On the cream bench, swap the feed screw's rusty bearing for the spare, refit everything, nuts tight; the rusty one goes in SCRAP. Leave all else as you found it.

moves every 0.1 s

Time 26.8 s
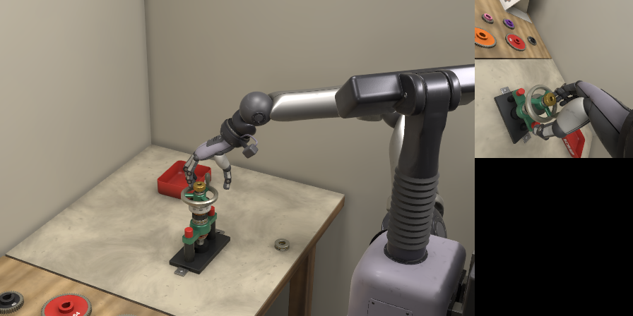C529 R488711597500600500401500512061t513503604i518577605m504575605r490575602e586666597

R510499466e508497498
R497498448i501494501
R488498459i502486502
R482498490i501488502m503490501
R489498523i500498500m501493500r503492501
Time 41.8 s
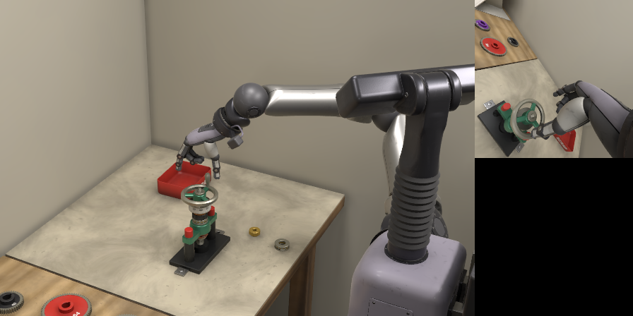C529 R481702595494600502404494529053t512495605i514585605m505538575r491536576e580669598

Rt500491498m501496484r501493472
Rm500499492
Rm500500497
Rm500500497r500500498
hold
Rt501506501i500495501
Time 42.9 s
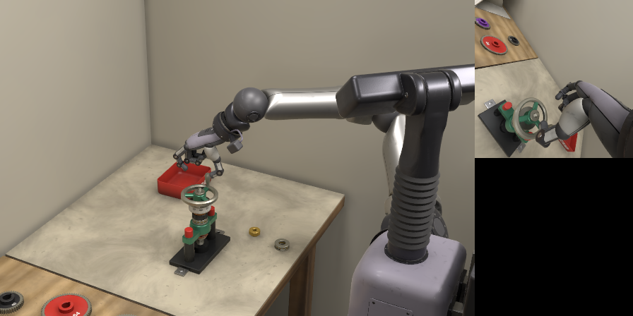C529 R481705595494600501405494529030t513509592i513567592m505536562r491534556e580669598

R500509498t500509497
R500510499t500503499i500496500
R500510499i500498500
R500510499t500503499i501495498m500500499r500500499
R500509499t500502500i500499500m499500500r501500500
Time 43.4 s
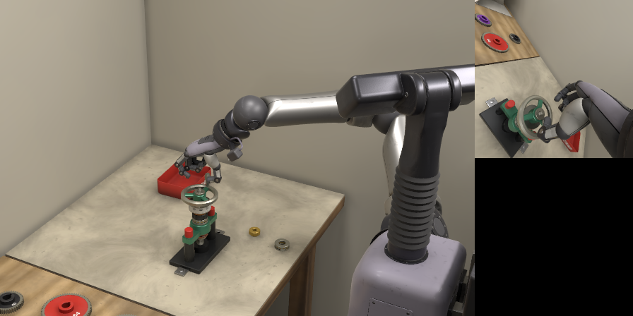C529 R481709595494600501405494529021t513515590i514562591m505537562r491534555e580670599

R500510499t501503500i501495499m500500499r500500499
R500511499t501500500i500501501m500500501r500500501
R500514499
R500515499
R500512499
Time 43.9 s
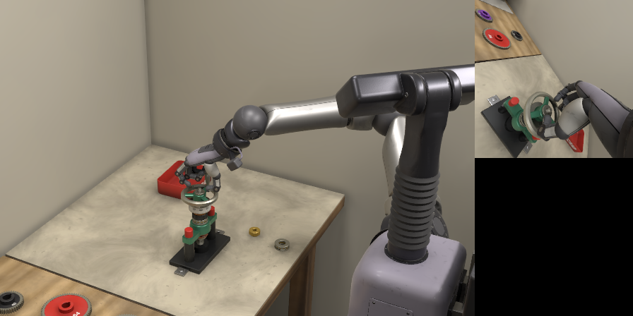C529 R481715595494600502405494529020t514516590i514562591m505536563r492534556e580672599

hold
hold
hold
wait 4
Rt501508500i501492500
Rt500512500i501488500
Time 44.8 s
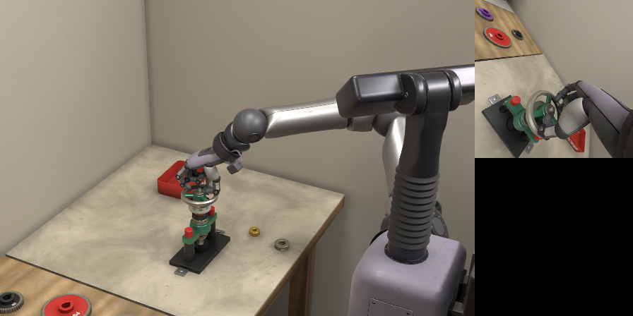C529 R481716595494600502404494529016t514519590i514559592m505536563r492534556e580672600

Ri501488500
Rt500506500i501495500
R499500499t500495499i500499499r500500499
Rt500498498i501496497m500500499e499504502
Rt500501498i501494497m500500497r500500497
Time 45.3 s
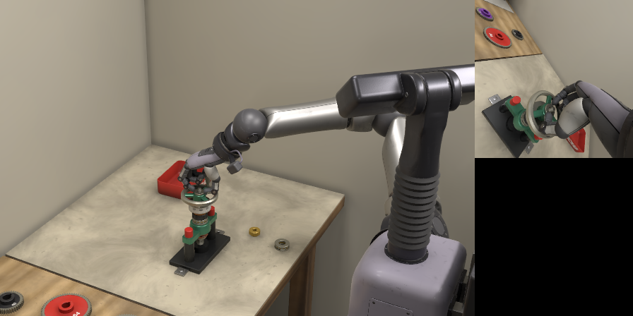C529 R481716595494600502404494529010t514521590i515551591m505536562r492534555e580672600

Rt500505498i501493497
Ri501495499m500500497
Rt501504499m500500497r500500498
Rt500504498i500497499r500500498
Rt500504498i500497499m500500497r500500498
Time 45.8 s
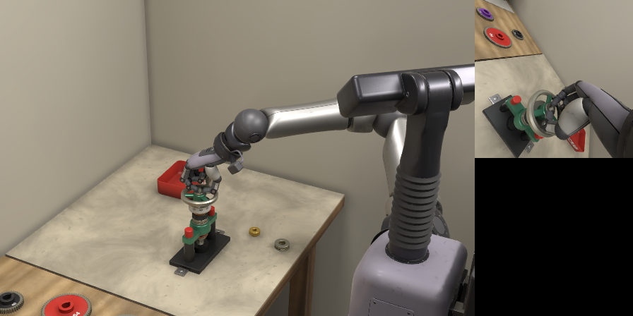C529 R481716595494600502404494529005t514524591i516547590m505537558r492534552e580673600

Rr500500498
Rm500500497r500500498
R499500499i501496498r500500498
Rm500500498r500501498
Rm500501498r500501498
hold
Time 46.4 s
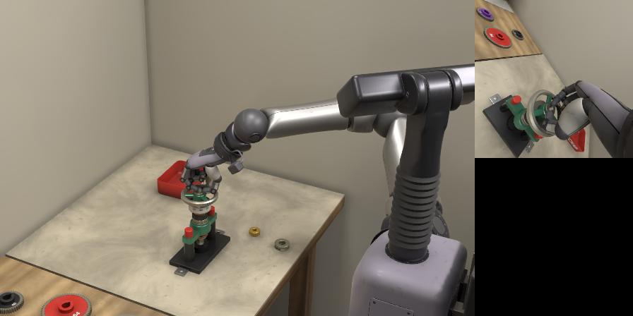C529 R481716595494600502404494529005t514525591i516547591m505537553r492535548e580673600

Rr500501499
Rt500502499i500497499
Rt500501500i500499500
Rt500499500i500501500m500499501r500499501
Rt500497500i500503500
Rt500496500i500504500
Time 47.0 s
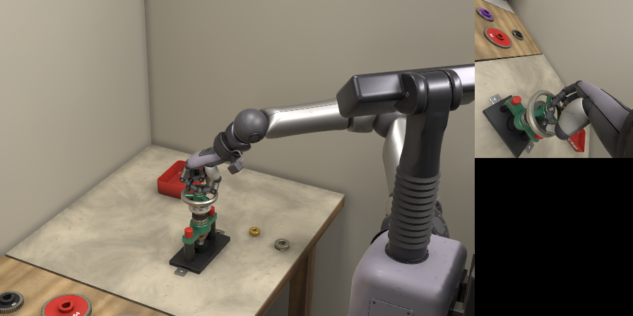C529 R481716595494600502404494529006t514524591i516548591m505537554r492534548e580673600

Rt499494500i499508500m500500501r500500501
Rt499491501i498513501m500500504r500500504
Rt500495500i498512501m500500505r500499505
Rt500498499i499507500m500500505r500499505
Rt500501499m500500505
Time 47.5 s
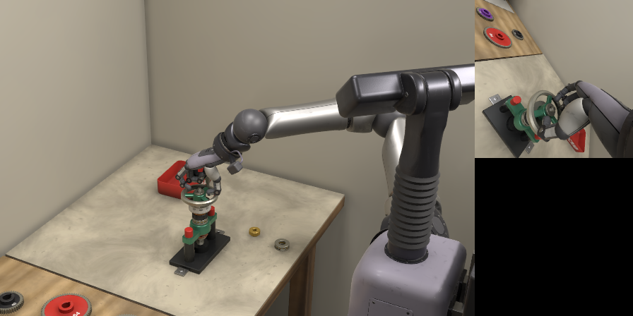C529 R481716595494600502404494529021t514515591i514562591m505536558r492533553e580673600

Rr500500502
R500500499
R500501499
Rm500500501
hold
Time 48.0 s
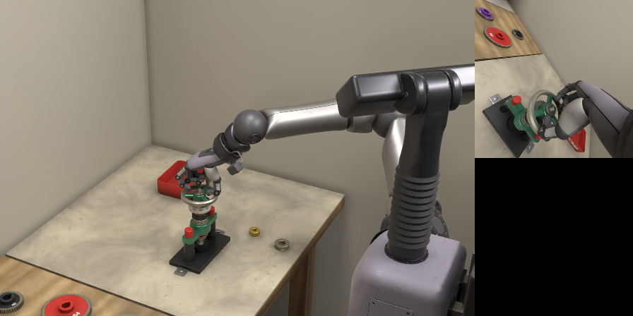C529 R481717595494600502404494529020t513516591i514562591m505536562r492533555e580673600

hold
Rt501502500i500499501
Rt501510500i501491501
Rt501512500i501489501
Ri501488500
Rt500499499i500501499
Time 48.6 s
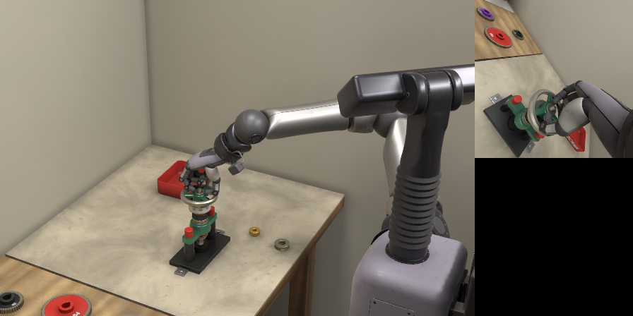C529 R481716594494600502405493529010t514522592i515554593m505536563r492533555e580673600

Rt500500497i500500497m500500498r500501499
Rt500503497i500498497m500500497r500500497
hold
Rt501507498i501495499m500500497r500500498
Rt501507497i501494498m500500497r500500498
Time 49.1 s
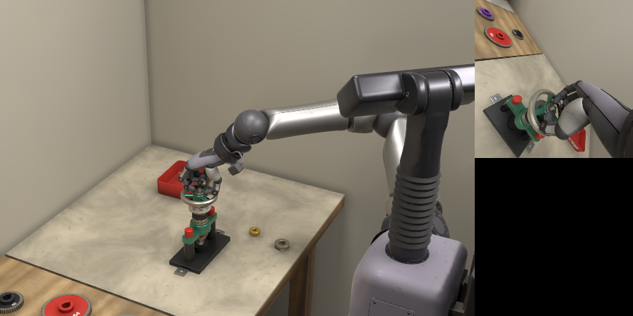C529 R481717595494600502405494529011t514522591i515554591m505536559r492534552e580673600

Rr500500498
Rt500507497m500500497r500500498
Rr500500498
Rm500500497r500501498
Rr500501498
Rm500501498
Rr500501499
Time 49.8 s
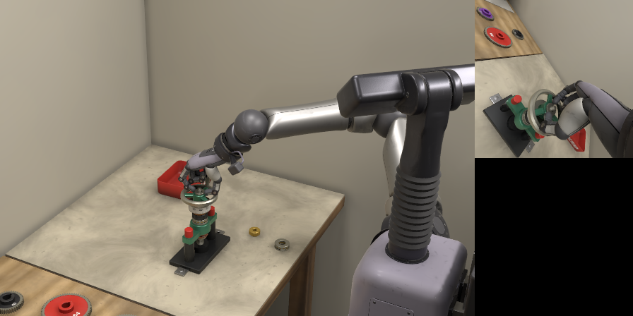C529 R481717595494600502405494529011t514522591i515554591m505537554r492535548e580673600

Rm500501499r500501499
hold
Rr500501499
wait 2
R498497499
R498493499
R498484499
R500475497
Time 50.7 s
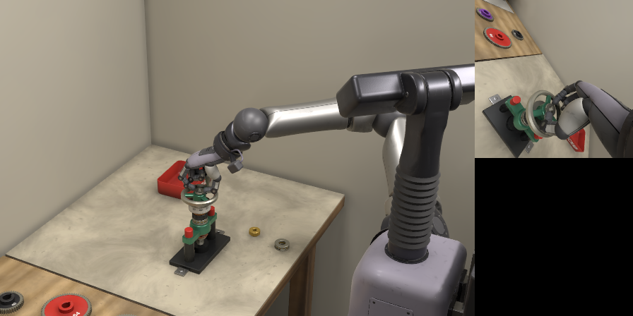C529 R481715595494600501405494529010t514523591i515553591m505538553r491536547e580672600

R506472488t501507497i501494498
R513475477
R521489464500501500500
R526507457
R526527456e512507503
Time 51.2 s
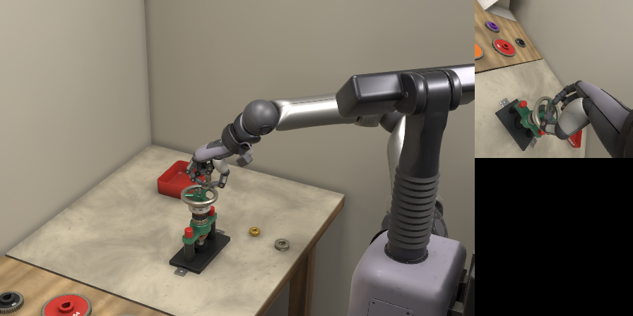C529 R487708585494600502405493530009t515524591i515553592m505538553r491536547e584669599

R523542461500501499500e507511505
R518554469500501499500
R514559476
R510560482500501500500
R507559487500501500500
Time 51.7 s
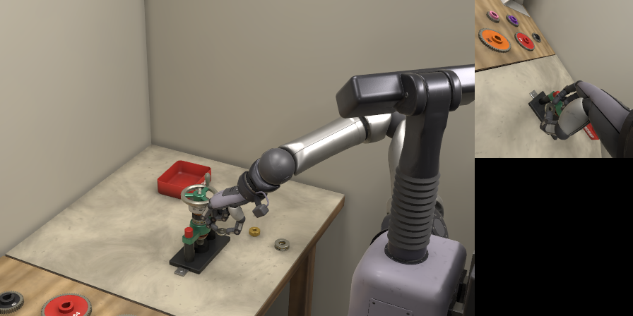C529 R494729573494600502405494531009t515524591i515553592m505538553r491536547e584674601

R505555492
R503550495
R501542497
R501536498
R500527498
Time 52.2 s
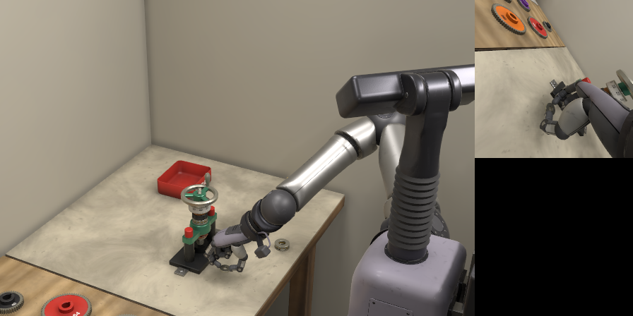C529 R495750571494600502405494532009t515524591i515553592m505538553r491536547e578679602

R500520499
R500512499
R500505499500501500500
R500501499
Rt500505498i502493496
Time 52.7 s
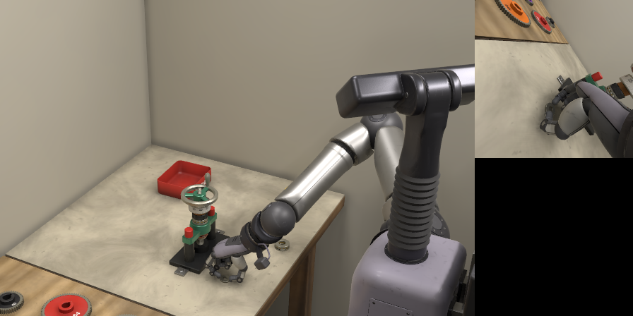C529 R496755571494600502406494532009t515524591i515553592m505538553r491536547e576681603

R500500499
hold
hold
hold
R499501499
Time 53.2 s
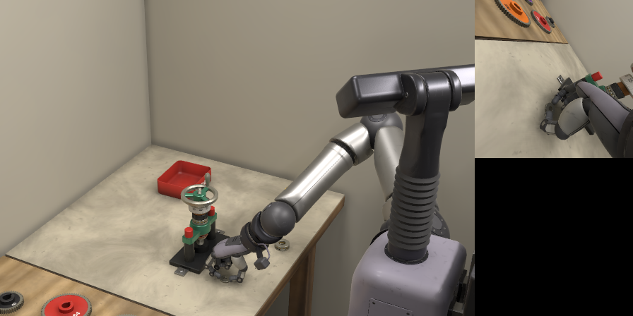C529 R496755571494600502406494533009t515524591i516553591m505538553r491536547e576681603

hold
hold
hold
Rt500503499i500496498
Rt501500500i500499500
Rt500498500i500502500
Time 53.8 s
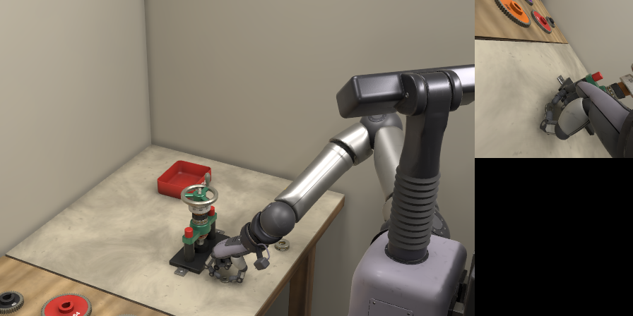C529 R495755570494600502406494533009t515524590i516554592m505538553r491536547e576681603

Rt500497500i500503500
Rt499495500i500505500
Rt499491501i499509500m500499503r500499503
Rt499494500i498508500m500500505r500498505
Rm500500505r500498506
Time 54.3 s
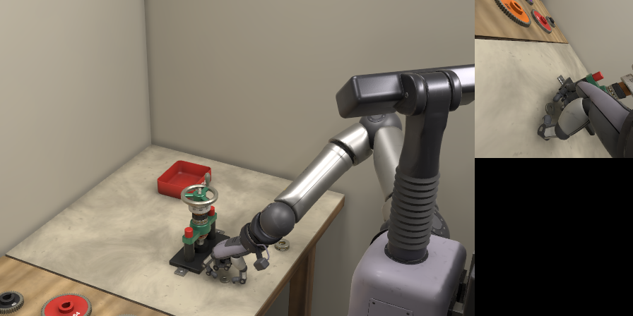C529 R495755570494600502406494533021t514516591i515562592m505537555r492535549e575681603

Rt500499500m500500505r500499505
Rm500500504r500499504
R500494499m500499504
R500483499
R500470500e512492498
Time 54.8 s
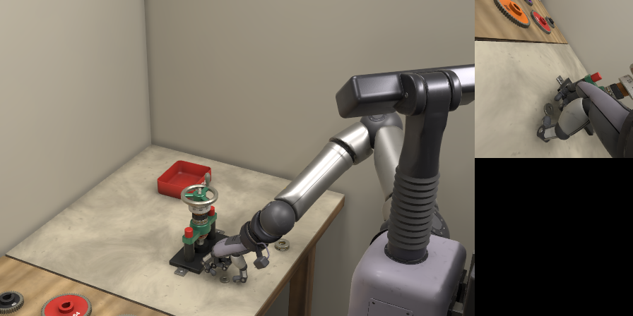C529 R495754571494600502406494533023t514515591i514564592m505536562r492533555e576680603

R500458500500501499500e515488497
R498449502500503499500
R496442504499504498500
R494438507499504498500
R492437510499504498500
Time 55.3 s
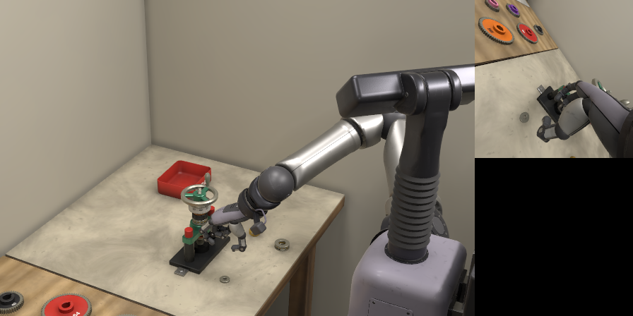C529 R494733572496600501407496536023t514515591i514564592m505536562r492533555e582674600

R490438515500504498500
R487440520500504498500e501484492
R484445525499504498500e496487493
R481451529499503499500e492489494
R479460531499503499500e489490494
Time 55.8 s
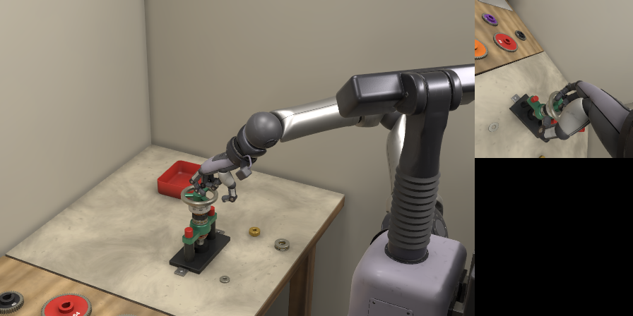C529 R489709581499600500409499542023t514515591i514564592m505536562r492533555e582667597

R479470532500503499500e486493495
R481483530500503499500
R484495526
R488503518500502500500
R493504510
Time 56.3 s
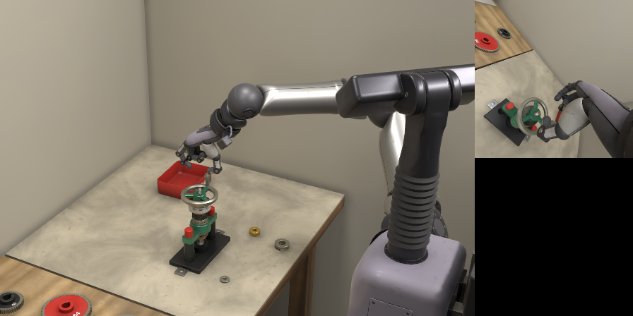C529 R482702593500600500411500545023t514515591i514564592m505536562r492533555e577665596

hold
hold
hold
hold
Rt500496504i499506503m500501504r500500501
Rt500485510i500521505m499511520r500501511
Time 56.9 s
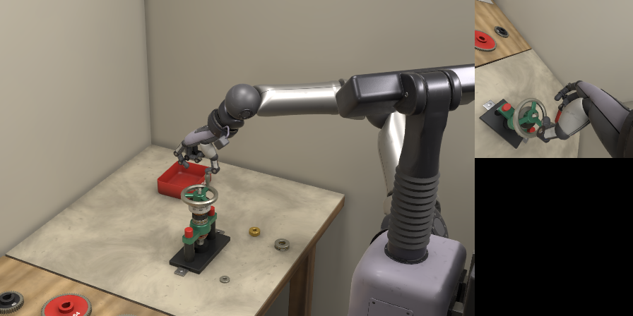C529 R481703595500600500411500545026t514513593i513567593m505537565r492533556e576665596

Rt500472509i502536502m498540534r498522536
Rt499462498i504536496m498566525r497553540
Rt498467489i504524494m499565508r496575520
Ri503513494r500560499
Rt500492492
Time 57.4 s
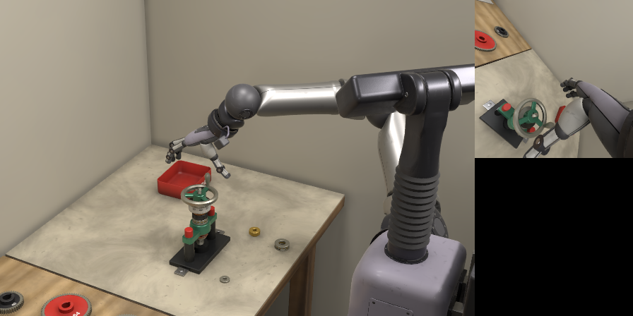C529 R481703595500600500411500545081t512470590i517609591m503609592r489605592e576665596

Rr501511494
R500500499t500502502i500496503m500496503r500496504
R500505498t500510508i500488509m500488509r500488509
R500511498t500512509m500488509
R500515499t500510507i500491507m500495504r500494504
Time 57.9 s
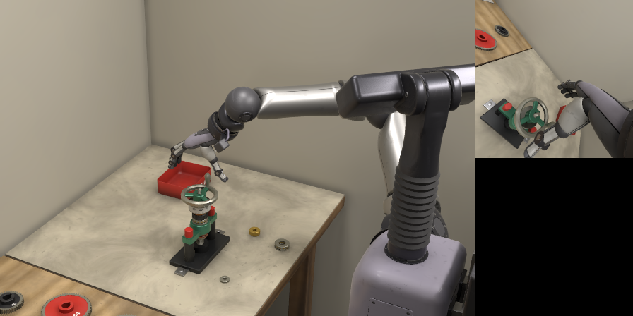C529 R481705594500600500411500545081t513478596i518600598m503600599r489599597e576666596

R500517499t500506504m500496503r500498502
R500517499t500498499i500499500m500499500
R500517499t500494496i500499501m500497502
R500518499t500499499r500499500
R500518499t500503502
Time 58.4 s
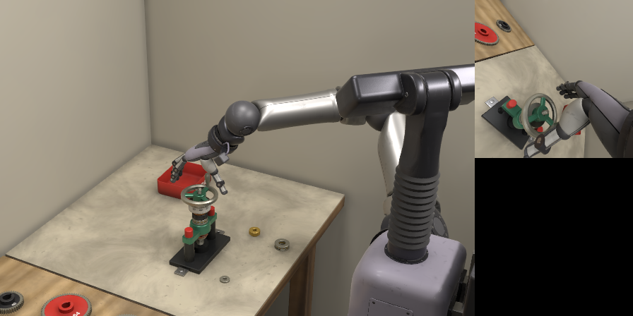C529 R481713595500600500411500545081t513478597i517597600m503597601r489598598e576667597

R500517499t500504502i500499500
R500516498t500503502
R501511498t500499500
Rt501500501
Rt500501500
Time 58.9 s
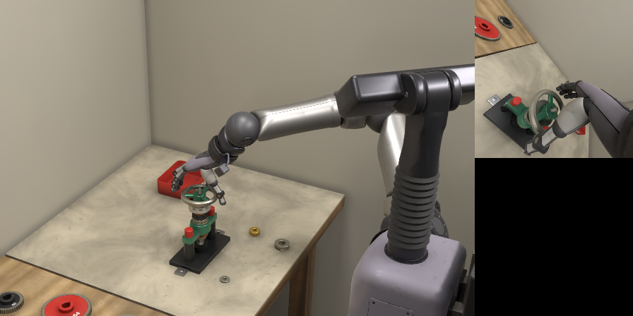C529 R481718594500600500411500545081t513481599i517596600m503597601r489597598e576669598

R500500499t500501500
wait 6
Rt500504502i500497502m500496502r500496502
Rt500511505i500489505m500488504r500488504
Ri500489505m500488504r500488504
Rt500509503i500489503m500489502r500490502
